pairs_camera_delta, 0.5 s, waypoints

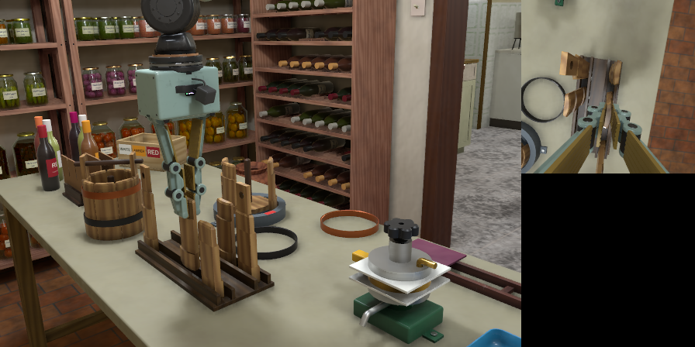R -134 53 914, 3 96 28, -79 20 -59, 11. Base. Camera 1243, -4 -96 -28

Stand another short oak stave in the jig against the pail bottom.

position x=+7 y=-129 z=+4 rotation rx=+0.3 ry=+12.8 rz=+3.3 grip=-11 | base forward=+0 left=+0 turn_left=+0.0
